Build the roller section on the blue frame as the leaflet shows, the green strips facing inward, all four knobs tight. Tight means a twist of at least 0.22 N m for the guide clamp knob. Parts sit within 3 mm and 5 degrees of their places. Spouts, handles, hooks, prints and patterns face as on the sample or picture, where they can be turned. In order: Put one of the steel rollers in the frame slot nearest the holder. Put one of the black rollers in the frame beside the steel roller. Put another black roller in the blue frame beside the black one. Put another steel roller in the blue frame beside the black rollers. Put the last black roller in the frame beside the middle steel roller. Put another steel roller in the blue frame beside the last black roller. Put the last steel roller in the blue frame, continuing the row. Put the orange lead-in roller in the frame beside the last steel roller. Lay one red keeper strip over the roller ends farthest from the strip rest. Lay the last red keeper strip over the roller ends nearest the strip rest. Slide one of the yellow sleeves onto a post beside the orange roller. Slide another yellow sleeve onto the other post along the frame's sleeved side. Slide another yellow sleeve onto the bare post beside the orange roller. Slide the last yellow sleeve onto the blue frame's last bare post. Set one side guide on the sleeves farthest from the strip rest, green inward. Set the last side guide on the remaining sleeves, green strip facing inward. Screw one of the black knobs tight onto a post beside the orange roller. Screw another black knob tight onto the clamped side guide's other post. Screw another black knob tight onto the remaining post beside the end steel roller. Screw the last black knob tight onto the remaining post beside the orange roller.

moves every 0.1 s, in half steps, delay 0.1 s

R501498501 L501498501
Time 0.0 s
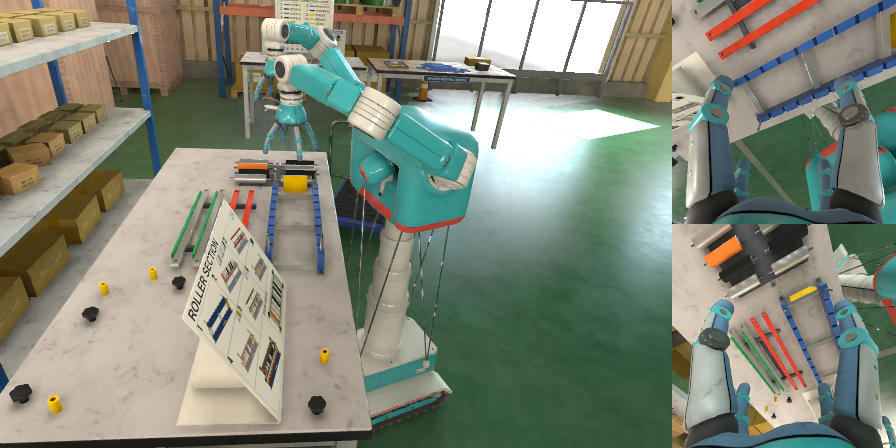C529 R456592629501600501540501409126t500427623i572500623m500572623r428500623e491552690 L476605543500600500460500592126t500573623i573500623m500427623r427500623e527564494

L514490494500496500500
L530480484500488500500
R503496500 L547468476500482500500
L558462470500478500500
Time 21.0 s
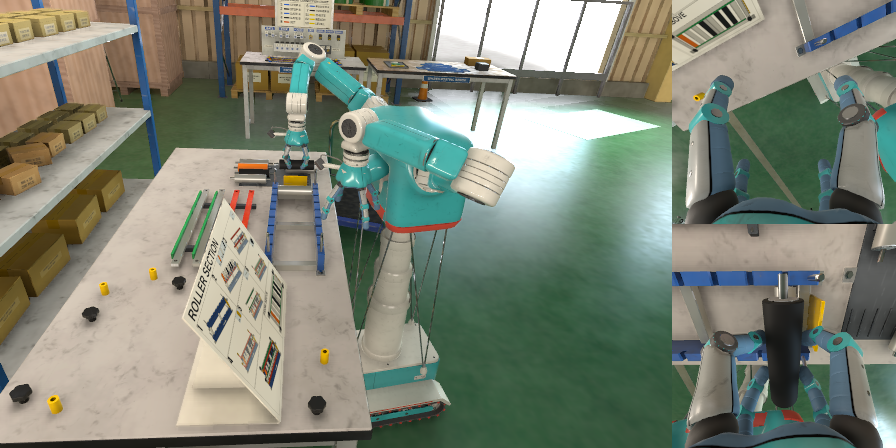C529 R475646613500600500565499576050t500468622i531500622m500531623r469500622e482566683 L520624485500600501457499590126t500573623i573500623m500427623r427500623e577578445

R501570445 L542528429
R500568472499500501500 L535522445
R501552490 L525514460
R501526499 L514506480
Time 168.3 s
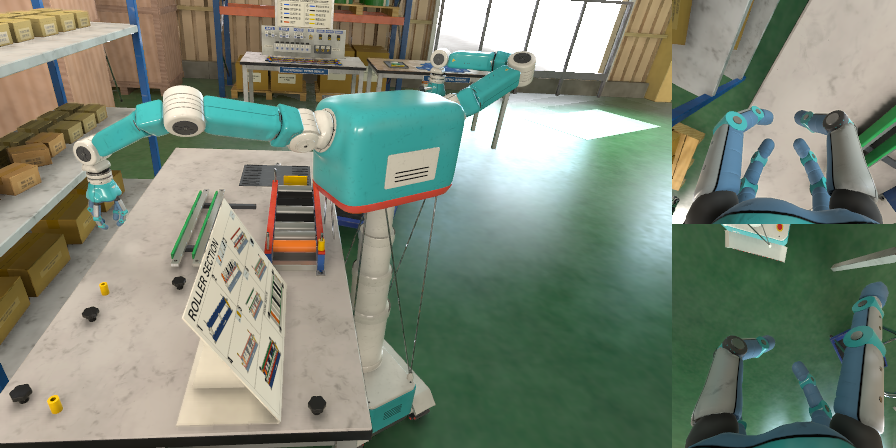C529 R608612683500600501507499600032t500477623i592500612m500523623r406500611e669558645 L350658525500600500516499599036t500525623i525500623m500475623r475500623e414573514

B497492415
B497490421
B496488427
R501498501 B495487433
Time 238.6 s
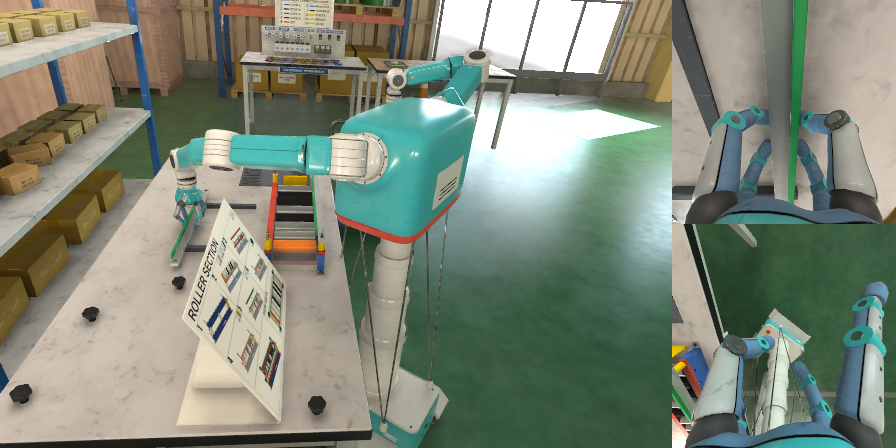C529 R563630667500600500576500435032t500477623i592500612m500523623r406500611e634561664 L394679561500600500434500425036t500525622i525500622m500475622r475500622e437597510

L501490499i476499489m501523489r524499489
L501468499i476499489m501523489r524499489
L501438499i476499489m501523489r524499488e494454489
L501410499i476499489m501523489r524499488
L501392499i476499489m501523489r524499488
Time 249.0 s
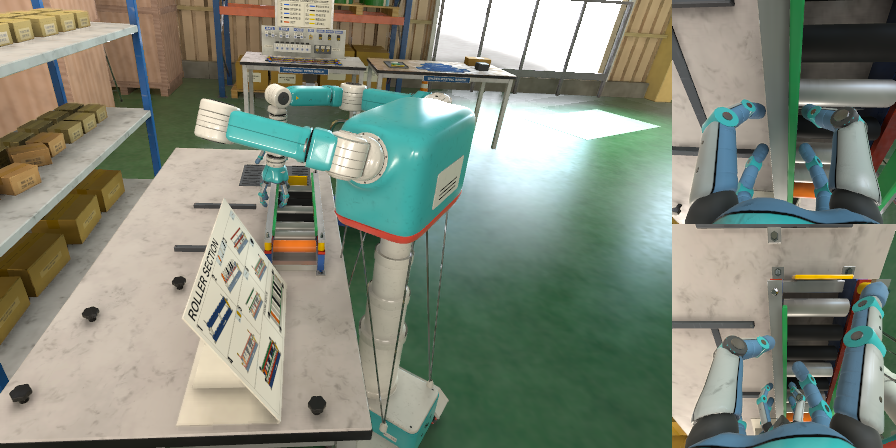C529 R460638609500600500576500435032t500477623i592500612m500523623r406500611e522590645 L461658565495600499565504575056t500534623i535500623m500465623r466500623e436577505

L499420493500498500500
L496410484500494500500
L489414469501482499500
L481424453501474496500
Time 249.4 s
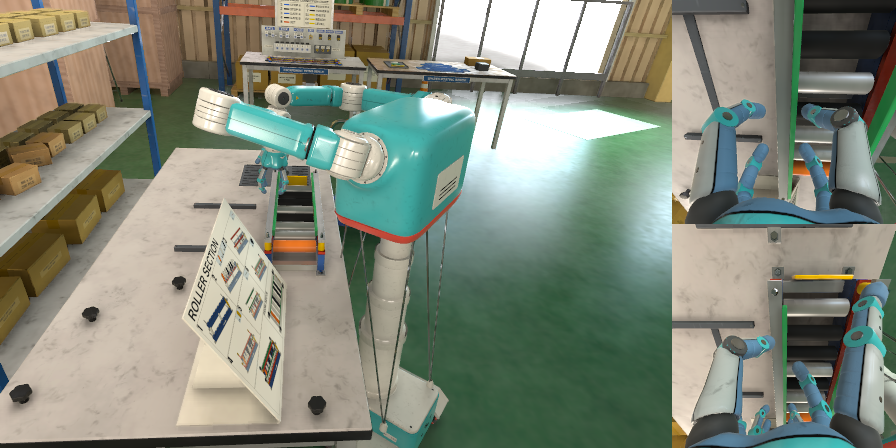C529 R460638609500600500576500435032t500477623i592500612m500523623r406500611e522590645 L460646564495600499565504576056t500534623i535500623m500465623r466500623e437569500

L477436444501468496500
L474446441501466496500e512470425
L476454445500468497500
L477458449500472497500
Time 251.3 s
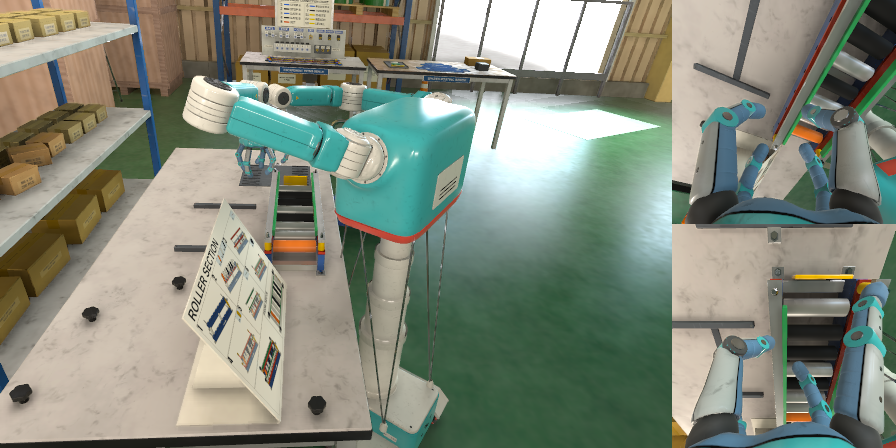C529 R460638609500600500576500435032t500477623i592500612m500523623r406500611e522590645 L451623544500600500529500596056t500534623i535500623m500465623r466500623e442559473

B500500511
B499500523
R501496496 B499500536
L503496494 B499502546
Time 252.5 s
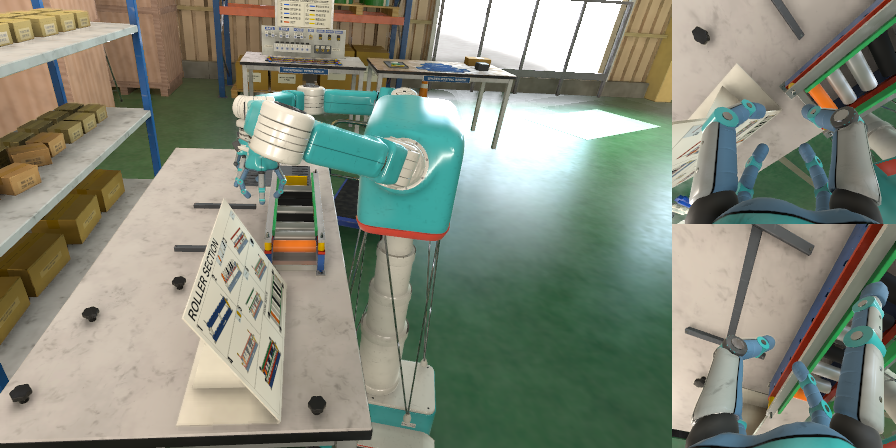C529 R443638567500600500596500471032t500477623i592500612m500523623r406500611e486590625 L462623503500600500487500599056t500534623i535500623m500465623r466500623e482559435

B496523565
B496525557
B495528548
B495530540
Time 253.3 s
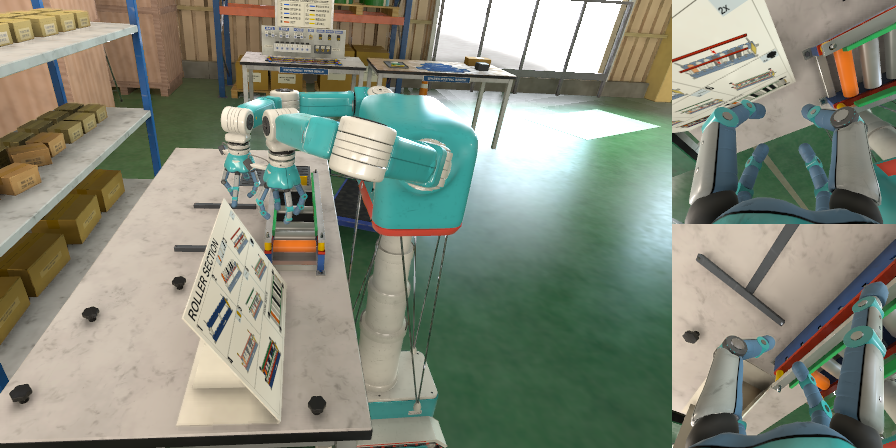C529 R442638535500600500600500499032t500477623i592500612m500523623r406500611e466590604 L477623480500600500459500591056t500534623i535500623m500465623r466500623e516559421

hold
hold
L500498500
hold
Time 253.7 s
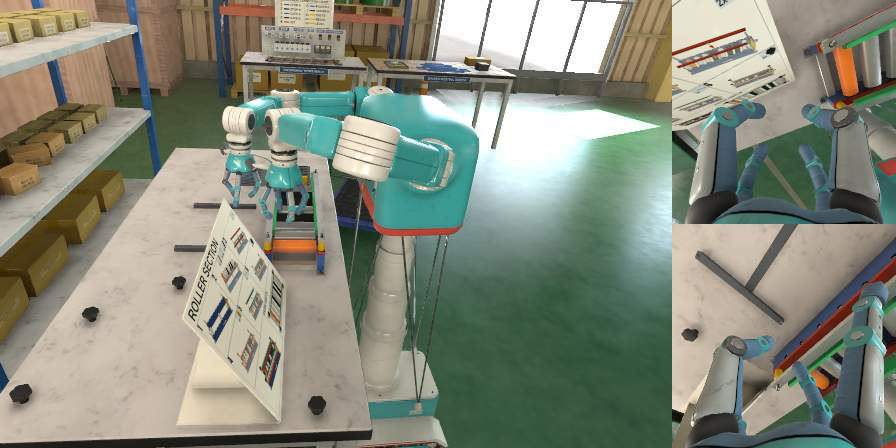C529 R442638536500600500600500500032t500477623i592500612m500523623r406500611e466590604 L478623480500600500459500591056t500534623i535500623m500465623r466500623e518559421

hold
hold
hold
hold
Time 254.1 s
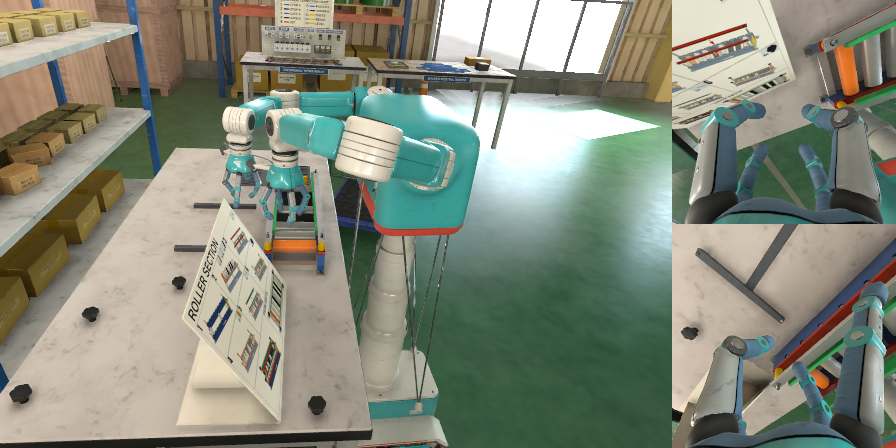C529 R443638535500600500600500500032t500477623i592500612m500523623r406500611e466590603 L479623480500600500458500591056t500534623i535500623m500465623r466500623e519559421

L507506476500492500500t500499499 B500500500
L514516449500486500500t500500499i499500500m500501500r501500500
L522524426500480500500t500499500
R503496503 L522530418500476500500
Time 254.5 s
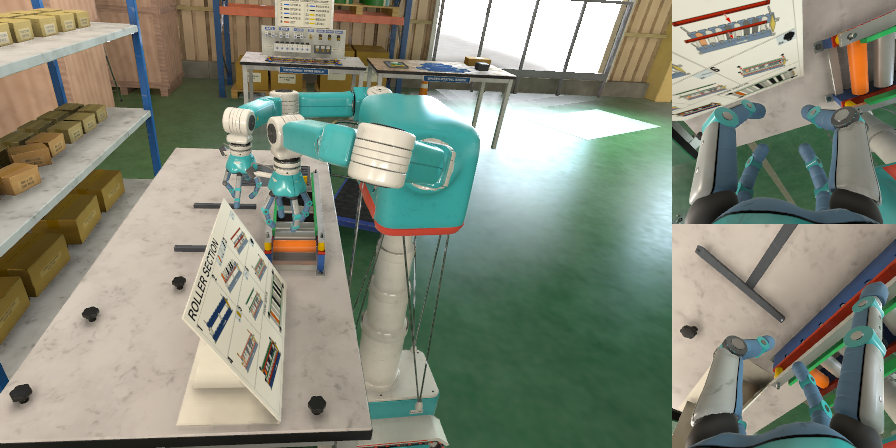C529 R443638534500600500600500501032t500477623i592500612m500523623r406500611e466590603 L481625474500600500453500588055t500534623i535500623m500465623r466500623e524560417

L519534412500474500500
R500498503 L522534409500472500500
L526532408499472501500t500501500
L528530407499472501500
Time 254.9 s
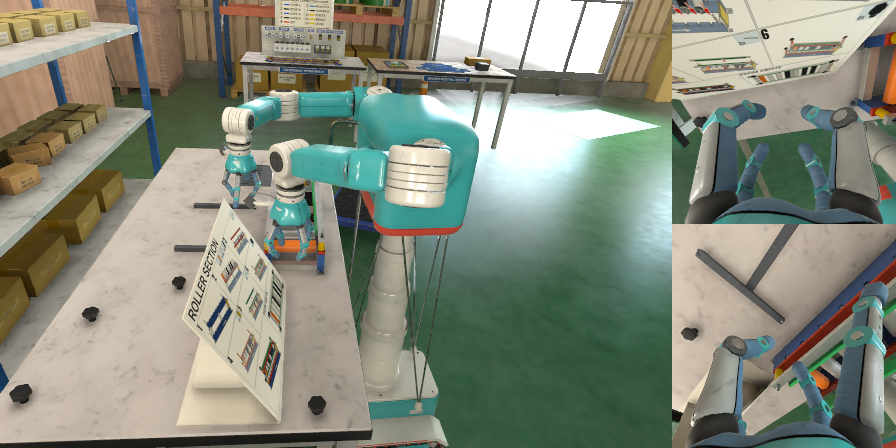C529 R442638535500600500600500500032t500477623i592500612m500523623r406500611e466590603 L485633454500600500435500576054t500533623i534500623m500466623r466500623e538564409

L526532405500472500500
R499498499 L524534405500472500500
R500498497 L524534405500472500500
L526532405500472500500
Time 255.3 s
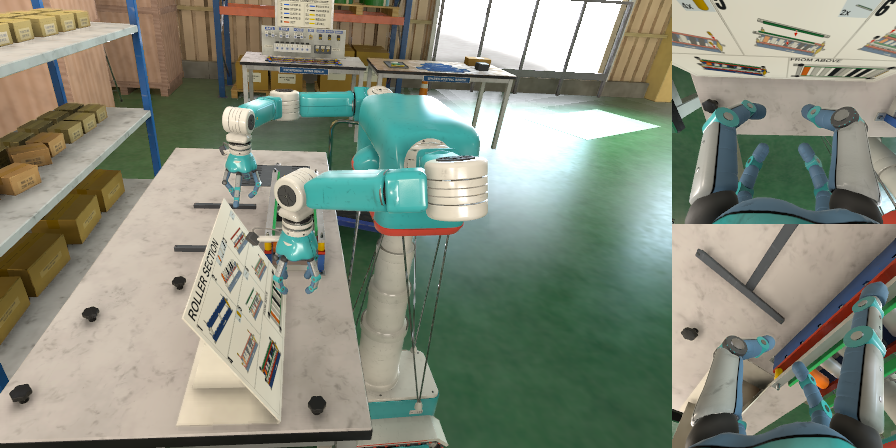C529 R442638535500600500600500500032t500477623i592500612m500523623r406500611e466590603 L490640433500600500421500561055t500534623i534500623m500466623r466500623e552567405

L526532408500472500500
L525532409497472500500
L524534408497472500500
L524534408500472500500
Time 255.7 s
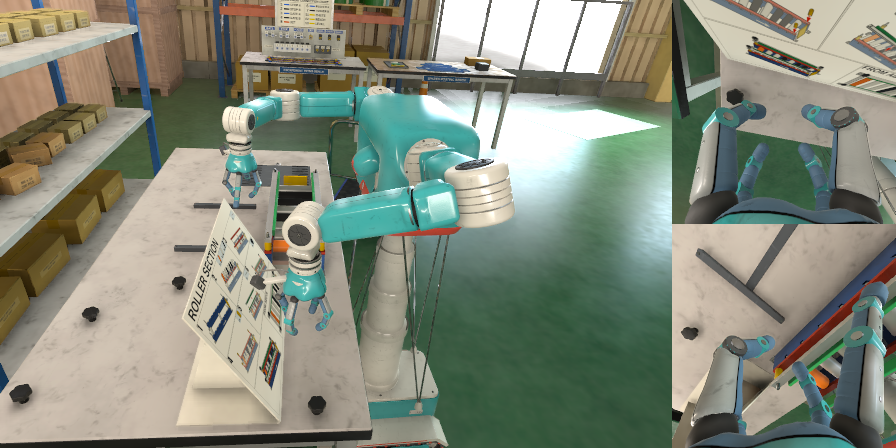C529 R443638535500600500600500500032t500477623i592500612m500523623r406500611e466590603 L495648413500600500410500543055t500534623i534500623m500466623r466500623e561568405

L525532407500472500500
L524534411500474500500
L519546426499476501500
L514556446499478501500
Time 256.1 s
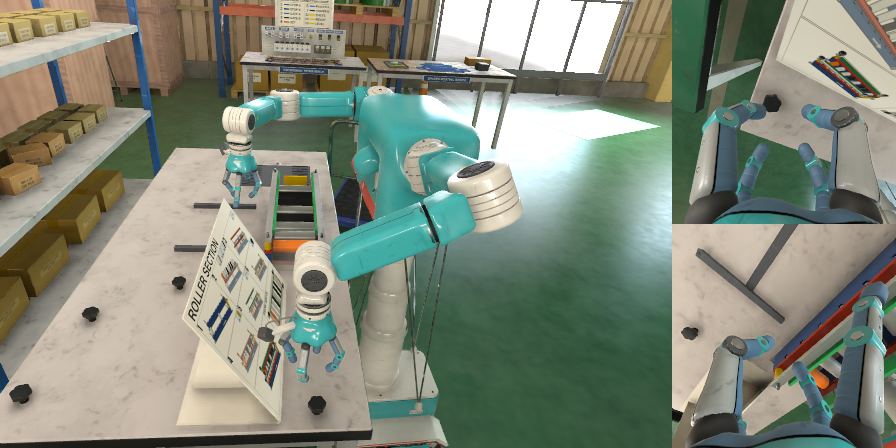C529 R443638535500600500600500500032t500477623i592500612m500523623r406500611e466590603 L500656394500600500403500524055t500534623i534500623m500466623r466500623e564569404

L508554472500484500500e475512497
L503544492500492500500e473508499
L499522501
hold
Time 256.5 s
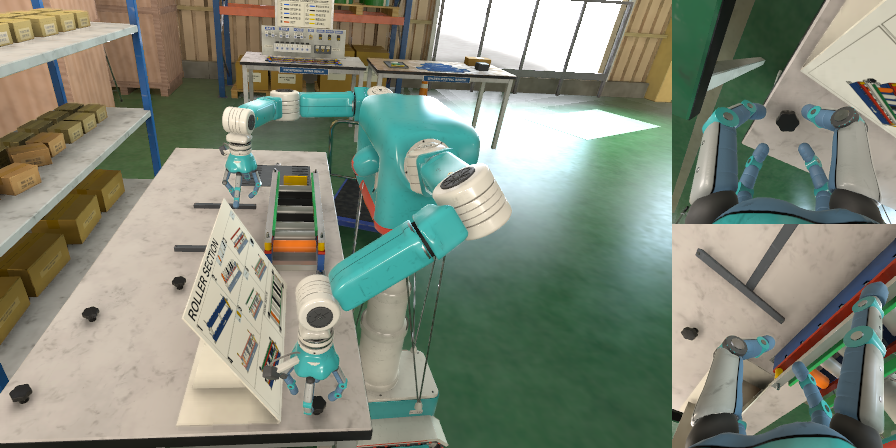C529 R443638535500600500600500500032t500477623i592500612m500523623r406500611e466590603 L502667389500600500401500515055t500534623i534500623m500466623r466500623e559572404

L501498501
L503498500
L501500501
L509512508
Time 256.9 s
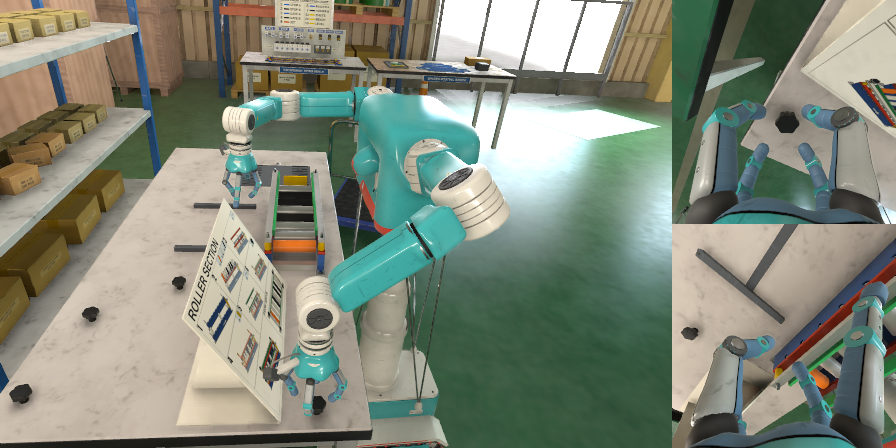C529 R443638535500600500600500500032t500477623i592500612m500523623r406500611e466590603 L502668389500600500401500515055t500534623i534500623m500466623r466500623e558572404

L514524514500502500500
L514534514500504500500
L510536510500504500500
L506534506500504500500
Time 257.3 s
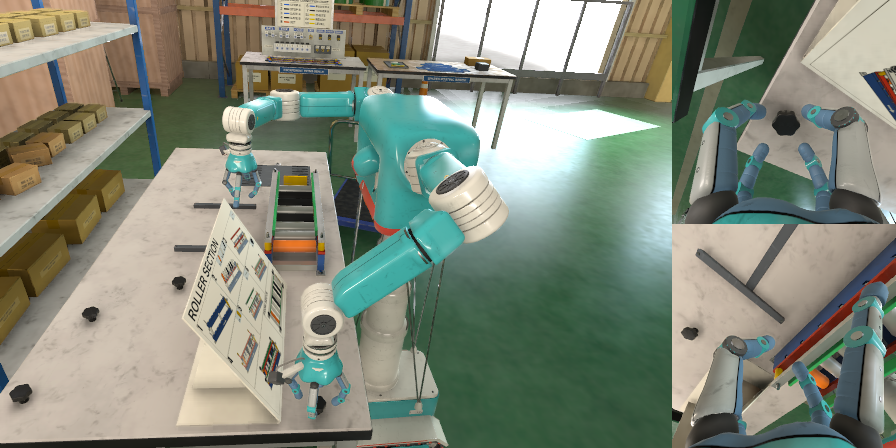C529 R443638535500600500600500500032t500477623i592500612m500523623r406500611e466590603 L504674391500600500401500516055t500534623i534500623m500466623r466500623e558573404

L501526501
L501516501
hold
hold
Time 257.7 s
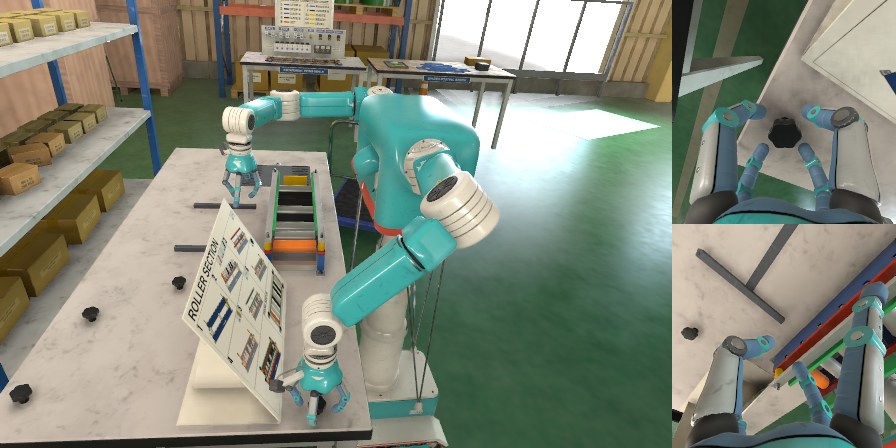C529 R443638535500600500600500500032t500477623i592500612m500523623r406500611e466590603 L504679392500600500402500518055t500534623i534500623m500466623r466500623e555575403

Lt500496500i496500500m500504500r503500500
Lt500495500r504500500
Lt500495500i496500500m500504500
Lt500495500i496500500m500504500r504500500
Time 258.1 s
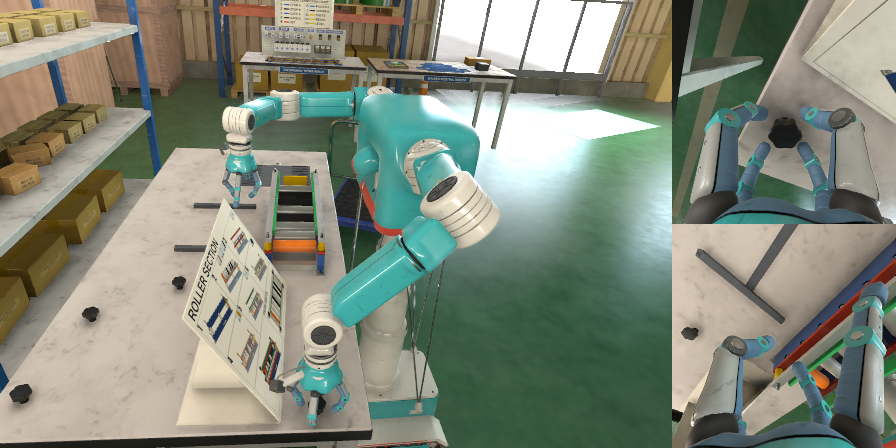C529 R443638535500600500600500500032t500477623i592500612m500523623r406500611e466590603 L504679392500600500402500518048t500530623i531500623m500469623r469500623e555575403

Lt500495500i496500500m500504500r504500500
Lt500495500i496500500m500504500
Lt500495500i496500500m500504500r504500500
Lt500495500i496500500m500504500r504500500
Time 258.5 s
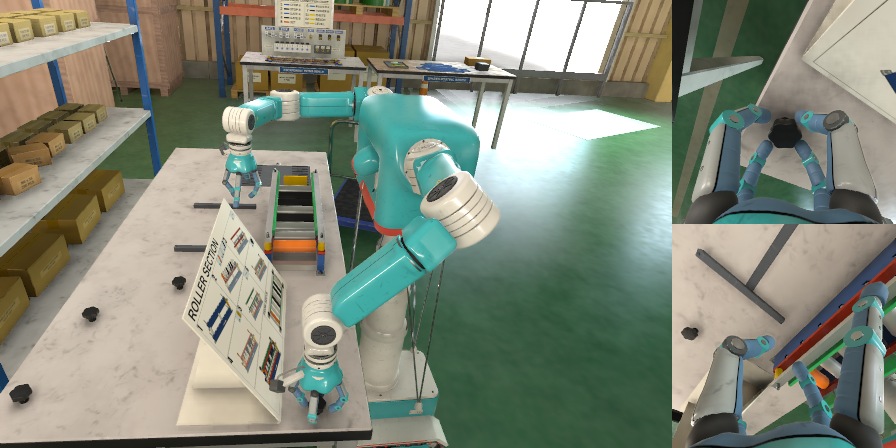C529 R443638535500600500600500500032t500477623i592500612m500523623r406500611e466590603 L504679392500600500402500518038t500525623i527500623m500473623r473500623e555575403

Lt500495500i496500500m500504500
Lt500495500i496500500m500504500r504500500
Lt500495500i496500500m500504500r504500500
Lt500500499i496500500m500499500
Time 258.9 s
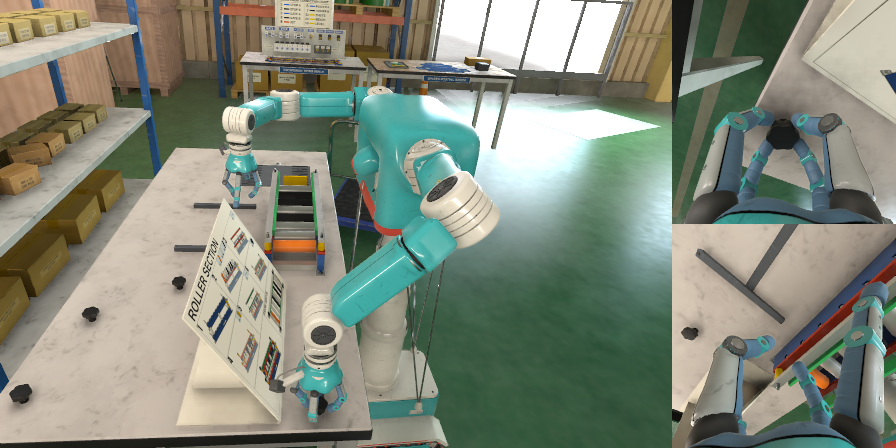C529 R443638535500600500600500500032t500477623i592500612m500523623r406500611e466590603 L504679392500600500402500518030t500520624i523500623m500476623r477500623e555575403

Lt500501499i495500500r499500500
Lt500493497i493500497m500509497r507500497
Lt500482492i479500489m500524489r522500489
Lt500478489i473500483m500530484r528500484
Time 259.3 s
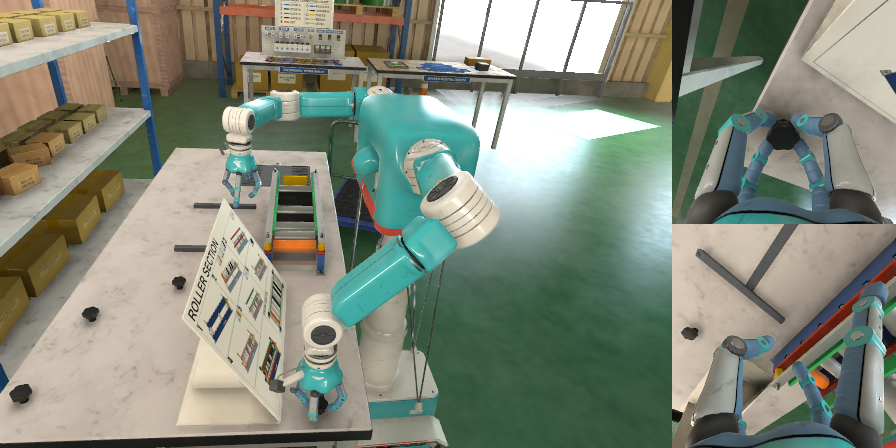C529 R443638535500600500600500500032t500477623i592500612m500523623r406500611e466590603 L504679392500600500402500518030t500520623i521500623m500475623r477500623e555575403

Li474500484
hold
Lr527500485
Lt500479488i474500484m500529483r528500484
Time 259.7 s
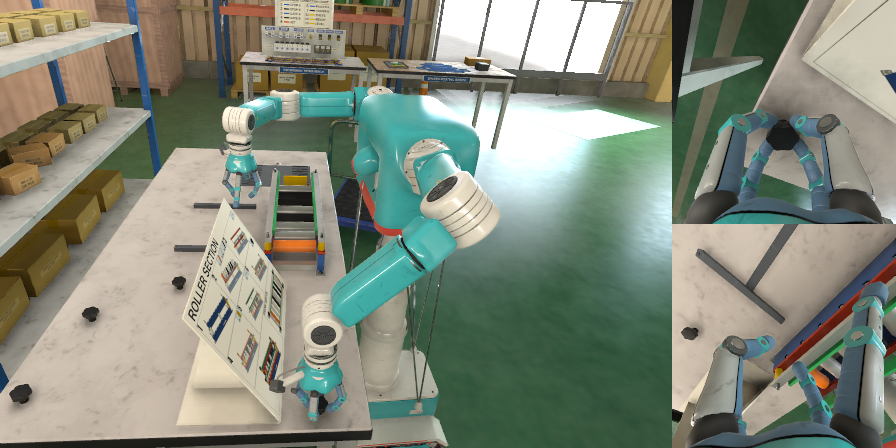C529 R443638535500600500600500500032t500477623i592500612m500523623r406500611e466590603 L504679392500600500402500518027t500517623i519500622m500477623r479500622e555575403

hold
R504498504 L503492500t500478487i472500483m500531482r529500483
R513496527 L503468500i472500482m500531481r530500482
R521492555 L501440501t500477486i471500481m500532480
R529490582 L496412513500498500500r531500481
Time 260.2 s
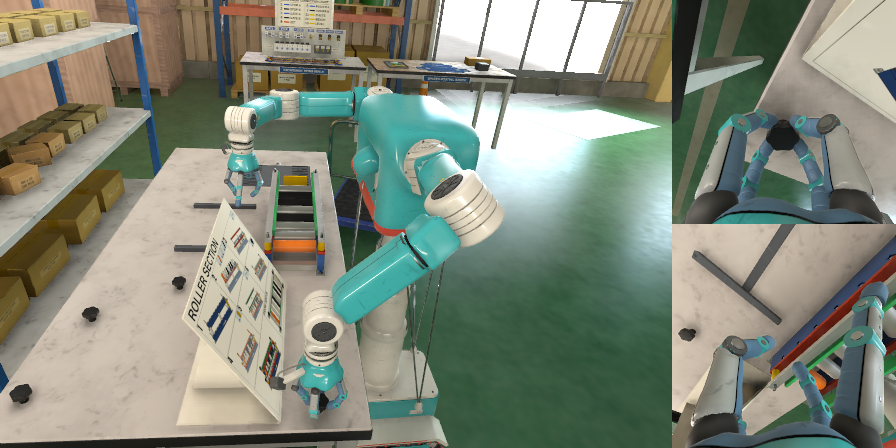C529 R444638539500600500600500500032t500477623i592500612m500523623r406500611e466590606 L504675391500600500402500518026t500517623i519500622m500477623r479500622e556574403

R534490596 L492404525500494500500t500476485i470500480m500533479r531500480
R539490603 L482420552500486500500m500534479r532500480
R540490604 L472446579500480500500t500475484i469500479m500534478r532500479
R537490604 L464466596500476500500
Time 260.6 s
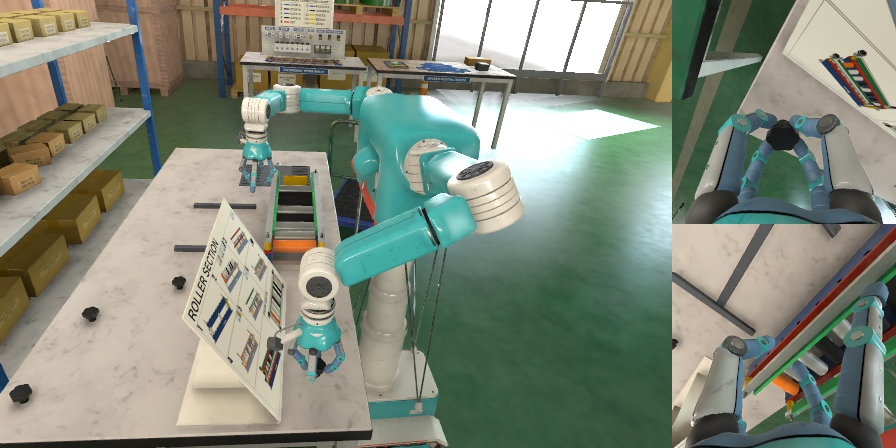C529 R451636559499600499600501500032t500477623i592500612m500523623r406500611e465590627 L501658400500600500401500511026t500517623i519500622m500477622r479500622e564569404

R537490604 L461478602500474500500i468500478m500535477r533500478
R539490603 L468482603500472500500t500474483i467500477m500536476r534500477
R539490603 L475482605501472501500m500536475
R537490604 L481480608501472501500t500473482i467500476r535500476e449496506
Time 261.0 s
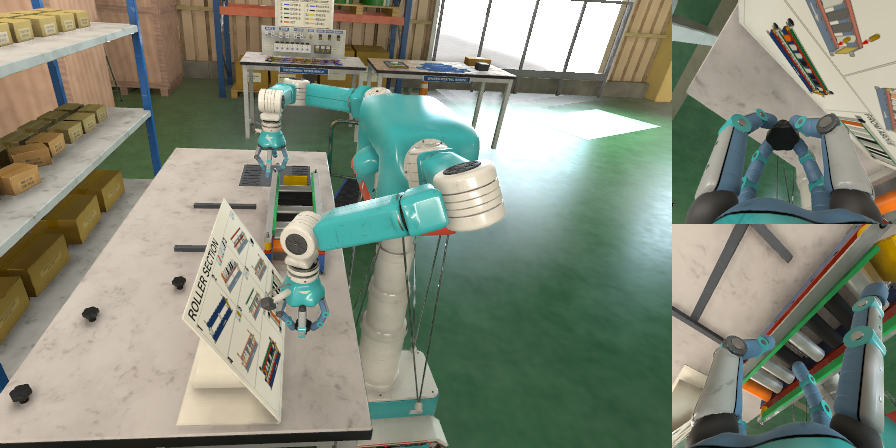C529 R459635582499600500600501500032t500477623i592500612m500523623r406500611e471589650 L493653421500600500400500491026t500517623i519500622m500477622r479500622e558569404

R537490604 L488480609500472500500
R537490604 L493480609500472500500
R537490604 L502482609503472500500
R539490603 L506482610501472501500
